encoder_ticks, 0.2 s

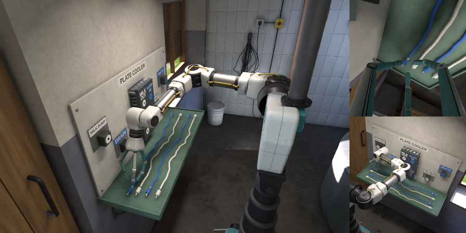R joints 93 16 -104 96 95 -54 -107, 565 158 56, -1 39 -92, -100 -8 -2, 36, tips 0 -24 200, 21 12 199, -21 13 199. Torso joints 374. Base. Camera 99 709 782, 35 -79 -50, -92 -38 -4
3105,2226,868,3137,3134,1432,827,36,0,-24,200,21,12,199,-21,13,199,374,0,0,2048

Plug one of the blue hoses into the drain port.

3105,2226,868,3137,3134,1432,827,24,0,-29,200,8,4,199,-13,8,199,374,0,0,2048
